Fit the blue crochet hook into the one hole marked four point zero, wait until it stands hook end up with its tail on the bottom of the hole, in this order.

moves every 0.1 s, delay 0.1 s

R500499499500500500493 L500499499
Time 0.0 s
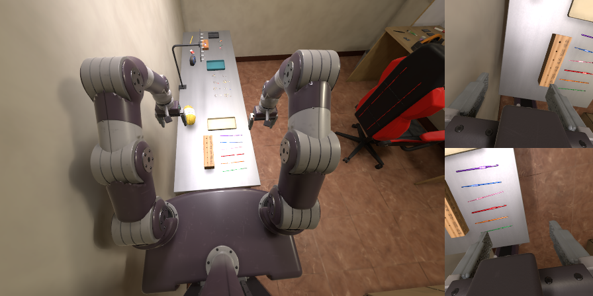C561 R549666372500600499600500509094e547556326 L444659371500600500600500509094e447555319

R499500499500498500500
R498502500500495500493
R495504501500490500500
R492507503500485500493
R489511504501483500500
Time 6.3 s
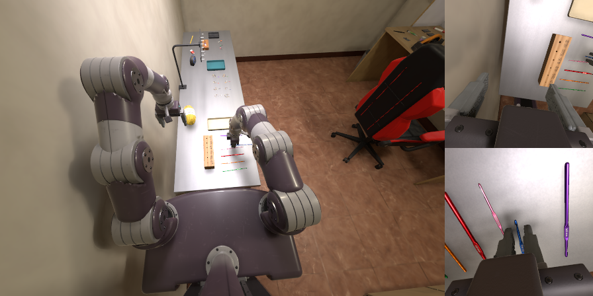C561 R520730382500600500498500600018e529614344 L445659371500600500600500509094e448555319

hold
R500500499
R500499499500500500482
hold
hold
hold
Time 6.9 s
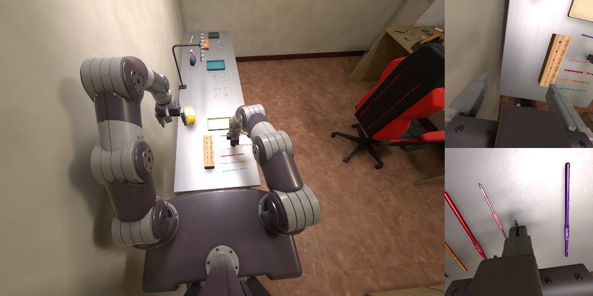C561 R520730382500600500498500600003e528614343 L445659371500600500600500509094e448555319

R500498500
R500493499
R501487499
R501480498 L500499498
R500477498
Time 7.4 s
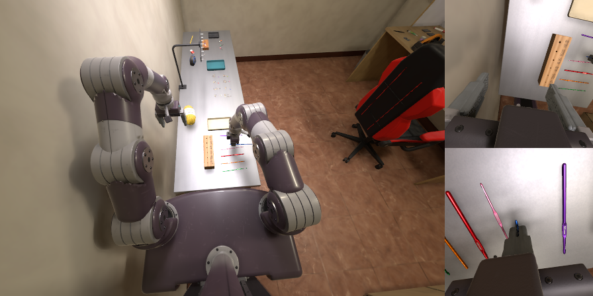C561 R520726382500600501498499600003e528608343 L445659370500600500600500509094e448555319

R500479499
R500485499
R500492499
hold
hold
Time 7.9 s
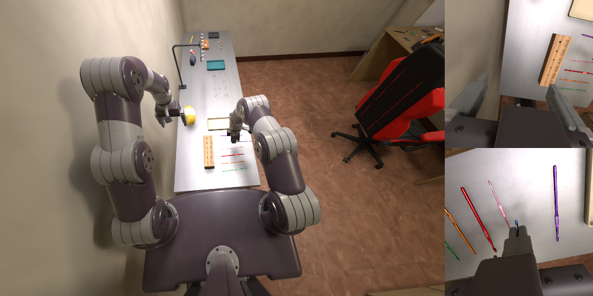C561 R520718382500600500498500600003e528602343 L445659370500600500600500509094e448555319

hold
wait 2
Re500498505 Le500501500
R499497499502500500500
R496492497505500500500
R491486495509499501500
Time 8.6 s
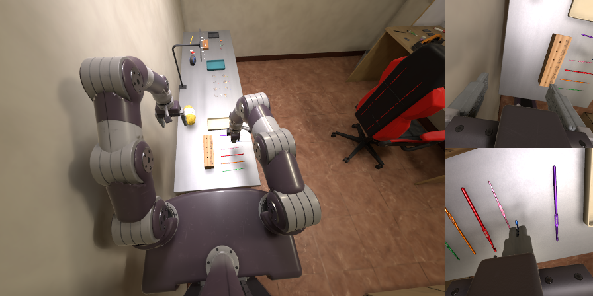C561 R519718381500600502498498600003e527599343 L444659370500600500600500509094e447555318

R485479493514499503500
R481475492516500506500
R479475491515500510500e492471495 Le500502501
R480478491514501513500e495477499 Le500503501
R479481490512501515500
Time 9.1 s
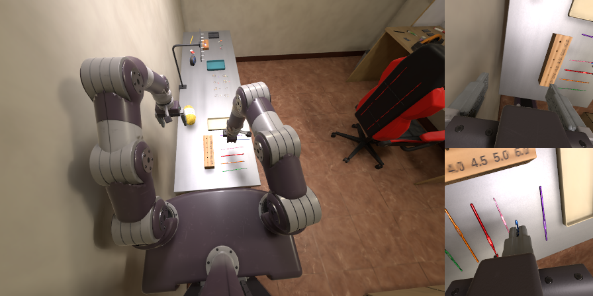C561 R510706379489595528500472596003e523584340 L445659371500600500600500509094e448556319

R480482491510502516500
R481483491508502518500
R483485491507502519500
R484486493506502520500
R485488493504503519500
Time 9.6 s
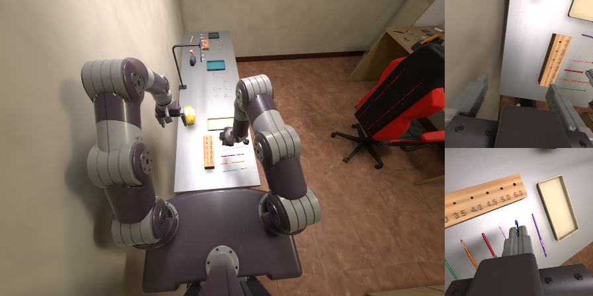C561 R500697374462581544515458590003e525581339 L445659371500600500600500509094e448556319

R485489493503503519500
R485490493502502520500
R486491493502502520500
R487492493501502520500
R488492494501501520500
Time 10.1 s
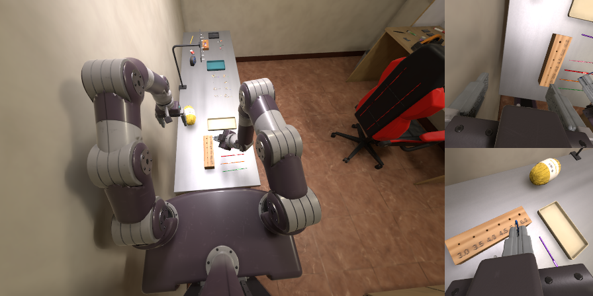C561 R491691370439561550535464587003e527587341 L445659371500600500600500509094e448556319

R488493494500501520500
R489494494500501520500
R489494494500500520500
R489495493500499520500
R489495493500499520500
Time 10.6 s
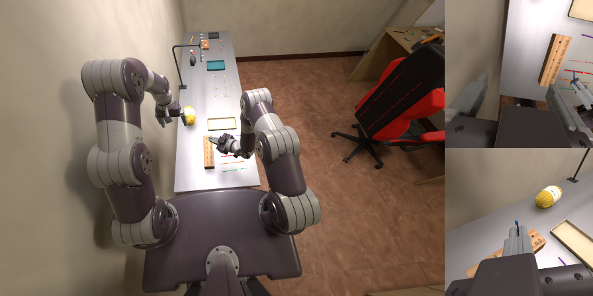C561 R484687367421535550546481586003e529599343 L445659371500600500600500509094e448556319

R490495494500499519500
R491496494500498518500
R492497494501497517500
R494497495501497514500
R497498496501498510500
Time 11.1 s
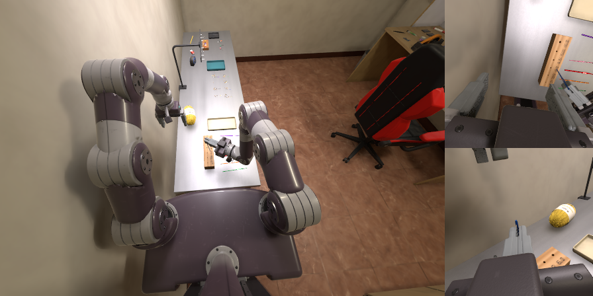C561 R478685364412507547547497588003e528613343 L445659371500600500600500509094e448556319

R498499497501499505500
hold
R500499499500500501500
hold
hold
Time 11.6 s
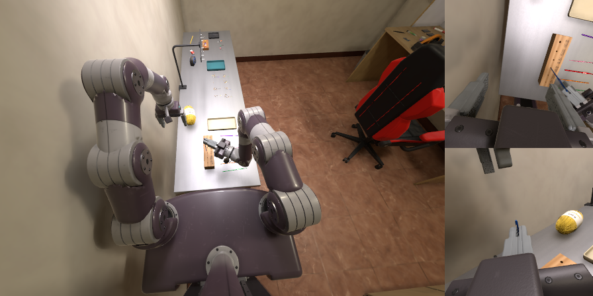C561 R477685363411500546546500589003e528616343 L445659371500600500600500509094e448556319

R502501499
R503503498
R503505497
R502505498
hold
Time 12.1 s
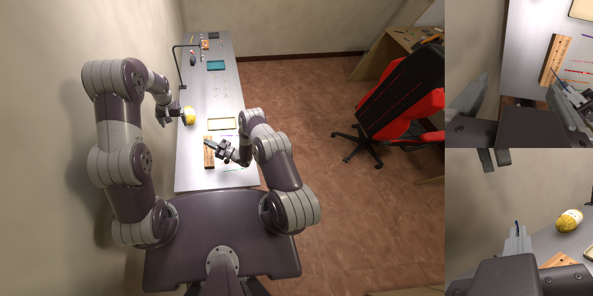C561 R478686363411500546546500589003e529618343 L445659371500600500600500509094e448556319

R501500499
hold
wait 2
R501500499
R501502499
R500504499
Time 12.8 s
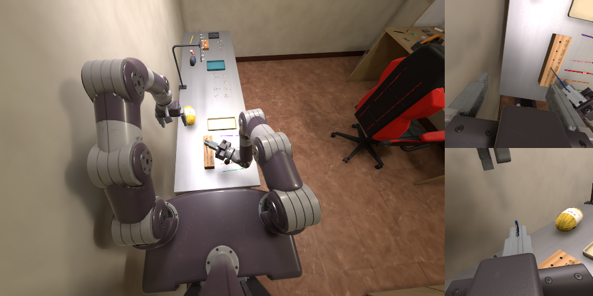C561 R479687363411500546546500589003e529619343 L445659371500600500600500509094e448556319

R500506499
R500507499
R501507499
R501508499
R500508499
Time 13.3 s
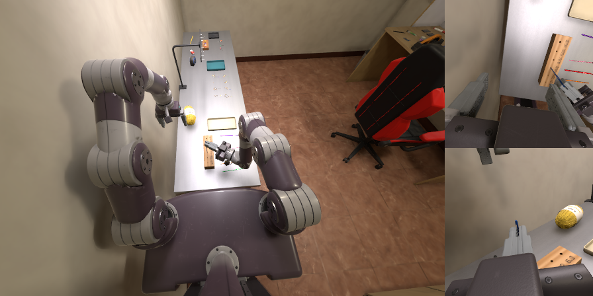C561 R479692363411500546546500589003e529623342 L445659371500600500600500509094e448556319

R500508499
R500506499
R501505499
R501504499
R500503499
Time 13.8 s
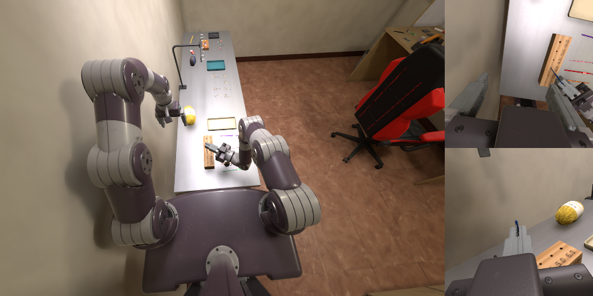C561 R479695362411500546546500589003e529627342 L445659371500600500600500509094e448556319

hold
hold
R501499499
hold
R500499499500500500523
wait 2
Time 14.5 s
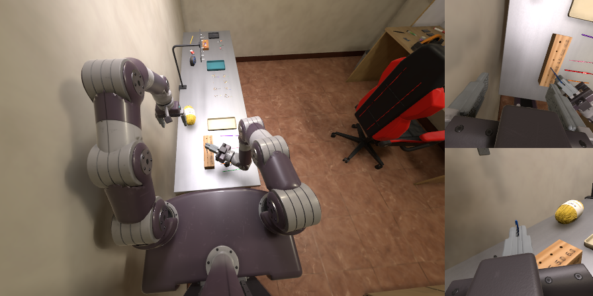C561 R478696362411500546546500589025e529627341 L444659371500600500600500509094e448556319

hold
R502499499
R506499497
R511497493
R519490489
